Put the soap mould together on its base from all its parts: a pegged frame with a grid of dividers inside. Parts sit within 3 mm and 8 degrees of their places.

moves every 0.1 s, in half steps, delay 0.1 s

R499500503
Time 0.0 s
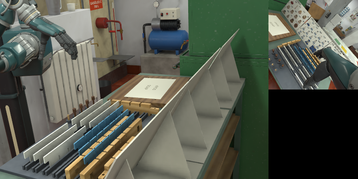C520 R435560514500600500600500495096t515488623i521606624m504606625r487607622l472604602e359573498

Rt507504501i500503499m500501500
Rt537527501i501509496m500509499r500504499
Rt558557487i503525486m500522495r499513495l497504497
Rt551582467i505530479m500539482r497528485l494509493
Rt511588453i505530475m500536479r495531480l490516486
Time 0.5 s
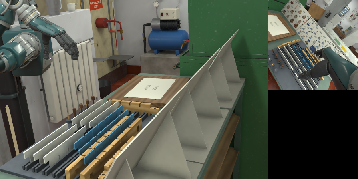C520 R435560513500600500600500495089t551511624i522615620m504616624r487611620l471605602e359573498

Rt486563463i503516485l491516485
Ri501505495m501508493r498509492l494508492
Rt489509495i499499501m501499500
Rt495494506i493475519m500477515r500490508l499499500
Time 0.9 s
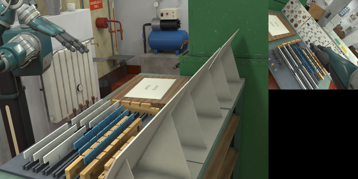C520 R435560513500600500600500495032t563599577i526641601m504652604r483642601l462619590e359573498

Rt492479512i491443526m499425517r503448520l502477512
Rt483465511i493422519m501400482r506409498l510439505
Rt471457501i497439506m502421455r507413459l515425476
Rt472463494m503465455r504451450l512448456
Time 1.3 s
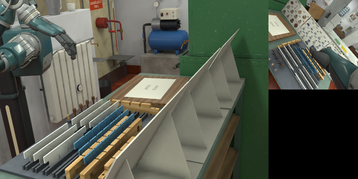C520 R435560513500600500600500495000t551583588i517584629m504578620r486589620l466591605e359573498

Rt481477494i500490498r502487468
Ri500493498m500499494r501499491l503498487
Rm500500498r500500494l501500495
R499488503t498498499i500498499
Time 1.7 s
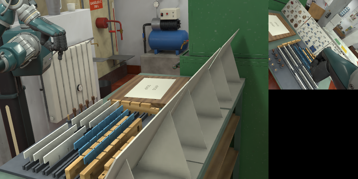C520 R435560513500600500600500495000t525547583i517553626m506544576r490540571l477539563e359573498

R499474503t499498499i500498499
R499464504t499499499
R499462504t499500499i500501500
R499472503i500502501
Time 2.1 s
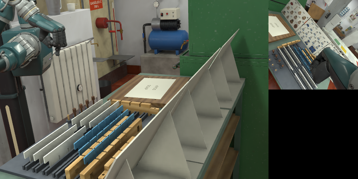C520 R435556513501600500600500495000t522544581i517546624m506544574r490540566l478538560e362571498

Ri500502501
hold
hold
hold
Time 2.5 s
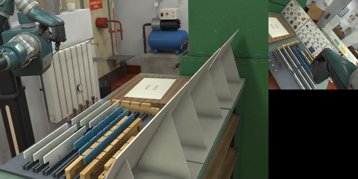C520 R435553513500600500600500495000t522544581i518548625m506544574r490540566l478538559e365569497

hold
R499498504
R497498505
hold
R499498504
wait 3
R499500503
R501502502500502500500e503506501
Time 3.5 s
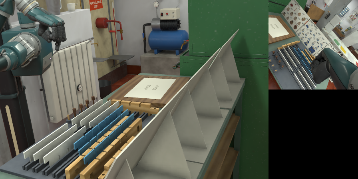C520 R435552514500600500600500495000t522544581i518548625m506544574r490540566l478538559e365569497

R502506499503504501500e500512500
R506506498503504501500e500510500
R508510498504506501500e503508501
R510512499504508501500e498512501
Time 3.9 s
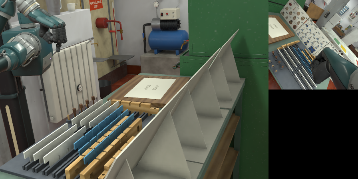C520 R435554513500600502600500492000t522544581i518548625m506544574r490540566l478538559e365570497

R510514497505508503500e498512501
R511516496505510503500e504514501
R513518496505510503500
R518520496507512502500
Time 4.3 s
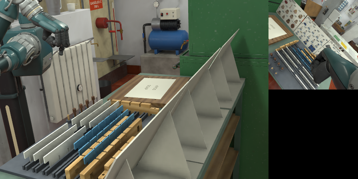C520 R438557512499600506599502486000t522544581i518548625m506544574r490540566l478538559e366571497

R518524496508512504500e504516501
R520526498508514504500e513522500
R523526499507514502500e511520501
R525528498507514502500e509516501
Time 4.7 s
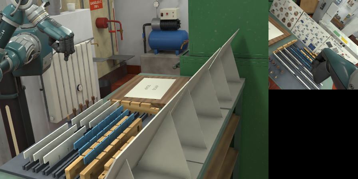C520 R442562511497599512597506478000t522544581i518548625m506544574r490540566l478538559e368574497

R525532500508514504500e509516501
R528532502508514504500e515518501
R530532503508514504500e517520501
R533534504508514504500e521520502
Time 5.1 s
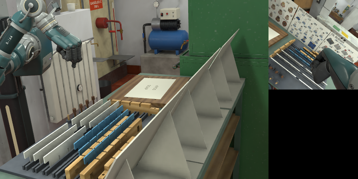C520 R448569511495598517594510469000t522544581i518548625m506544574r490540566l478538559e371576497

R534534508506514505500e521518502
R535534512505514503500e520516502
R538534513503514503500e526516502
R538534513503512503500e526516502
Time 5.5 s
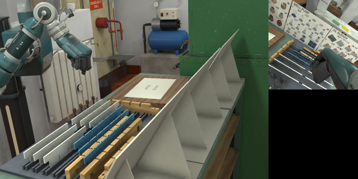C520 R455576513494597523591514460000t522544581i518548625m506544574r490540566l478538559e375579497

R538530515501512504500e528512502
R537530518501512504500e530512503
R538528520501512502500e533512504
R538528521499512503500e533512504
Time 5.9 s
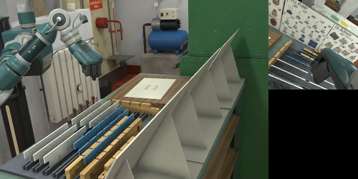C520 R462582515493597524587518454000t522544581i518548625m506544574r490540566l478538559e381580498

R538528521499512503500e533506504
R538524521496510501500e533502504
R536522522496510501500e526498502
R534520523494510502500e530494503
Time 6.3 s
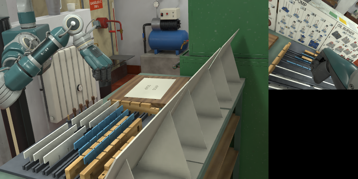C520 R471588520493597523582519446000t522544581i518548625m506544574r490540566l478538559e387581498

R531518519494510500500e521490502
R531516518491508499500e521488502
R529514518491508499500e521486502
R526512517491508499500e524484503
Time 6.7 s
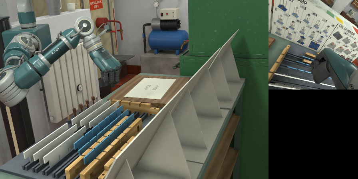C520 R478592523494598519579516440000t522544581i518548625m506544574r490540566l478538559e393580499

R525510513491508499500e517482501
R523508512491508499500e517480501
R520506510491508497500e515484501
R518504509491508497500e511486501
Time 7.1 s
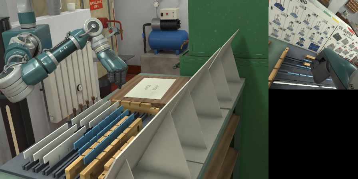C520 R484595525495599513575512435000t522544581i518548625m506544574r490540566l478538559e398576500

R514504506492506496500e509484501
R513504507492506496500e506482500
R512502505493506498500e506486500
R509500503493504498500e509484501
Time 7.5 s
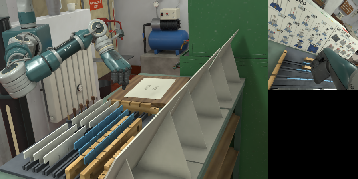C520 R487596526498600508572507431000t522544581i518548625m506544574r490540566l478538559e401573500

R509500501493504498500e506488500
R506500500493504498500e504490501
R505498503495504497500
R503500503495502497500
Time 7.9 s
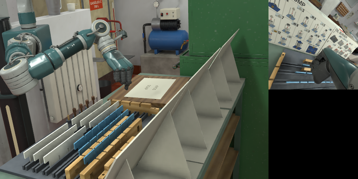C520 R489596526499600503570503429000t522544581i518548625m506544574r490540566l478538559e403571500

Re500494500
R500498500
hold
R499500503500502500500
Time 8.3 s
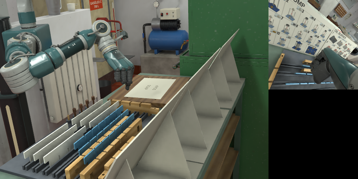C520 R490596526500600502570501428000t522544581i518548625m506544574r490540566l478538559e403570500

hold
hold
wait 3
R496496501
hold
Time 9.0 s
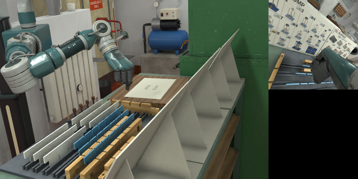C520 R490596526500600502569501428000t522544581i518548625m506544574r490540566l478538559e404570501

hold
hold
R499518503
R499540503
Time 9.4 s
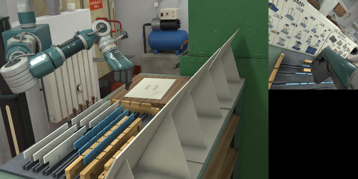C520 R490596526500600502569501428000t522544581i518548625m506544574r490540566l478538559e403570500

R499564503497498499500
R499574503
R499568503
R499550503
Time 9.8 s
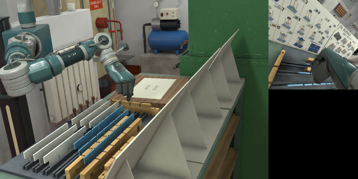C520 R490610526501600501570500429000t522544581i518548625m506544574r490540566l478538559e401572500

R499526503
hold
hold
hold
R498518507
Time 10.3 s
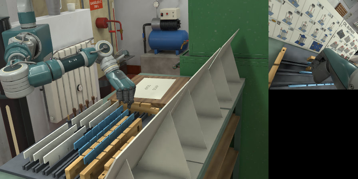C520 R490615526501600501570500428000t522544581i518548625m506544574r490540566l478538559e400574500

R499538509500498500500
R495546504
R493536492
R486520477
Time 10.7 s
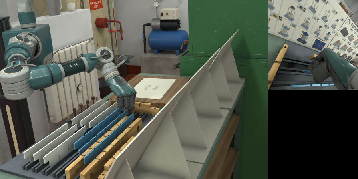C520 R489622526500600501571501429000t522544581i518548625m506544574r490540566l478538559e400575500

R481508466
R473500454
R470498445
R468498439
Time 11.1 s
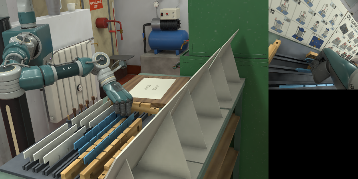C520 R486624520500600501571501429000t522544581i518548624m506544574r490540566l478538559e394574498

R468498439
R468498439i499501500
R468500439
R469500441
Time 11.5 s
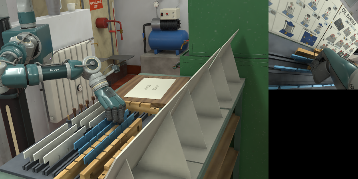C520 R479624505501600501570501429000t522544581i517547624m506544574r490540566l478538559e383569496

R469500441
R470498445i499502501
R472498452
R483498472
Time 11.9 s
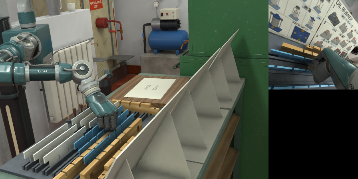C520 R474624493501600501570501429000t522544581i517549625m506544574r490540566l478538559e374564496

Ri500499500
Ri500498499
hold
hold
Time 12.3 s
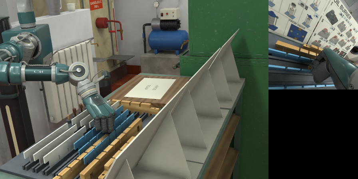C520 R472624491501600501570500429000t522544581i517547624m506544574r490540566l478538559e372563496

hold
R499480503
R499460503
R497436503i500502501
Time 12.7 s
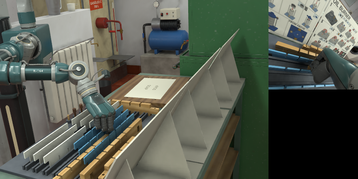C520 R473622490501600501570500429000t522544581i518546624m506544574r490540566l478538559e372563496

R497426503
R496432501
R496448501
R497472503
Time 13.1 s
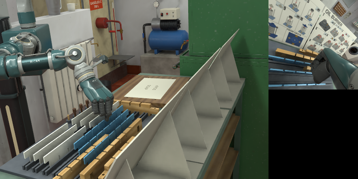C520 R472609490501600501570500429000t522544581i518547624m506544574r490540566l478538559e371562497

R499488503
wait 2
Ri499501500
Rt499500507i498509502
Rt497492529i497528505
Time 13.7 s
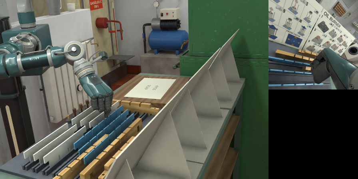C520 R472606490501600501570500429000t522544581i517547624m506544574r490540566l478538559e371562497

Rt495468543i496545503
Rt495449534i499545499l501500500
Rt497454515i501535495
Rt498471500
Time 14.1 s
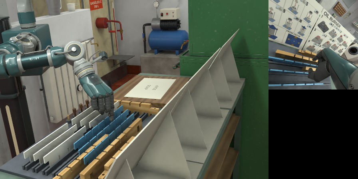C520 R472607490501600501570500429018t518528617i514579629m506544574r490540566l478538559e371562497

Rt499488498
hold
hold
R494498502500502500500t500502501i499499500
R475500502500510500500t500511502i499494501e483498499
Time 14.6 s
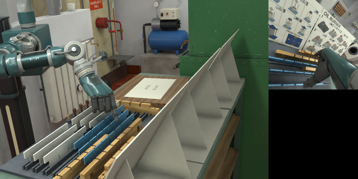C520 R472607490501600501570500429070t515488623i516603625m506544574r490540566l478538559e371562497

R452504501500520500500t500515501i499489500e468492504
R429504500500530500500t500513499i500492499
R413506498500536500500t500509494
R407506498500540500500t500509489i500494491
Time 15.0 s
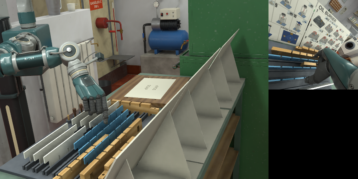C520 R464607490501600501561501421050t515502624i515591626m506544574r490540566l478538559e365560497

R405508499500540500500t501511484i501489483
R405510499501540502500t501510487i501489484
R407508498501540502500t501512492i501491490e442480521
R422506500501534502500t501510497i501490497
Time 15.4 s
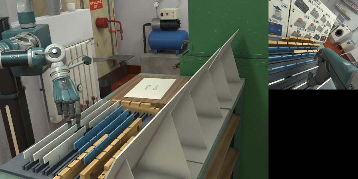C520 R445609489501600501536501407031t516515609i516579610m506544574r490540566l478538559e352554501

R441504500500526500500t501511499i501490499
R466502500501514502500t501508500i501490500
Ri501495500
Rt500503500i500496500
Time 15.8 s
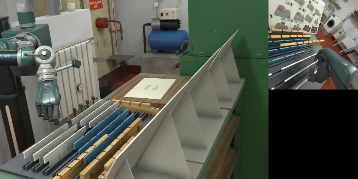C520 R433610488501600501518501402015t517526606i517568608m506544574r490540566l478538559e344551504

Rt500498499i501494498m500500499l500501499
R501500502t500496500i500499500m500499500l500501500
Rt501500500i500499500m500500501
R501500502t501508497i501494497m500500499r500500499l501500499
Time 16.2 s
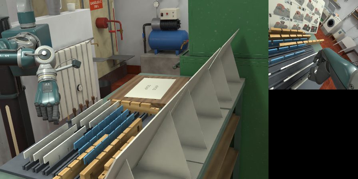C520 R432610488501600502518502402010t517528606i518562607m506543574r490540566l478539559e344551504

Rt500501500i500501500m500501500r500500501l501500500
R501500502t499500500
R501500502m500500501r500500501l500500501
Rt500500501
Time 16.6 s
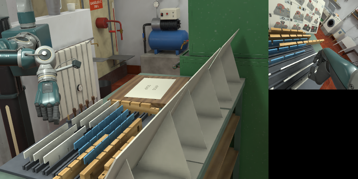C520 R432611488500600502518502402007t518530606i518562607m506544574r490540566l479539559e345551504

hold
B500503500
B499512499
B498526497
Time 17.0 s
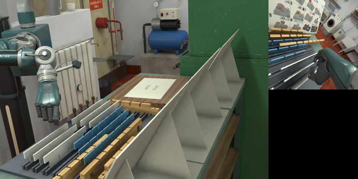C520 R432611488500600502518502402008t518531607i518563607m506544574r490540566l478539560e345551504

B497541495
B496552494
B496560494
B496565493
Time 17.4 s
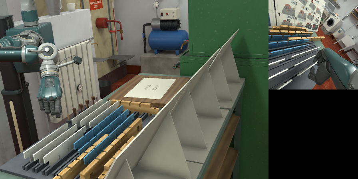C520 R430610505501600502517501401008t518531607i518563607m506544574r490540566l478539560e343551519

B496566493
B496564493
B496558494
B496550494
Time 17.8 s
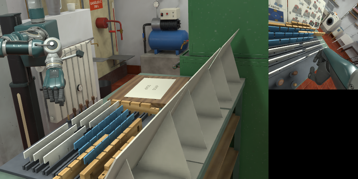C520 R428610528501600501515501401008t518531607i518563607m506544574r490540566l478539560e341551546

B497538496
B498525497
B500511499
hold
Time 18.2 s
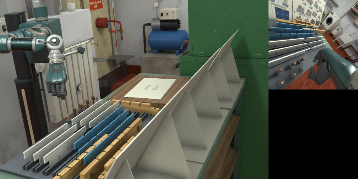C520 R427610545501600501513501401008t518531607i518563607m506544574r490540566l478539560e340551563

hold
hold
hold
hold
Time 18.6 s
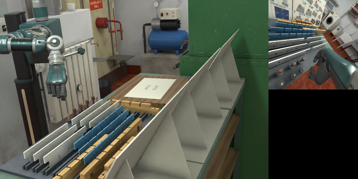C520 R427611543500600502513502401008t518531607i518563607m506544574r490540566l478539560e340551564

hold
hold
hold
R503518503
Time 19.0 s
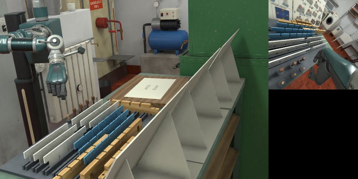C520 R427611544501600502513501401008t518531607i518563607m506544574r490540566l478539560e340551564

R505538503
R504560501
R503570501499500498500
R501566502
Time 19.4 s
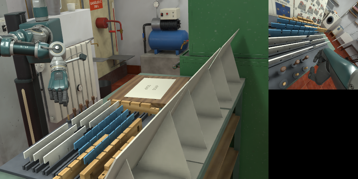C520 R428620544500600502513502401008t518531607i518563607m506544574r490540566l478539560e342552563

R499550503
R499526503
hold
hold
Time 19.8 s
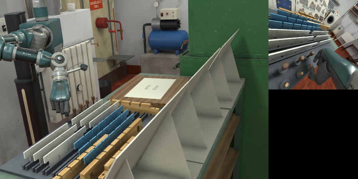C520 R428629544501600502513502401008t518531607i518563607m506544574r490540566l478539560e345552562

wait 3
R501498502
hold
R501498502
hold
hold
R499508503
R499516503
R499522503
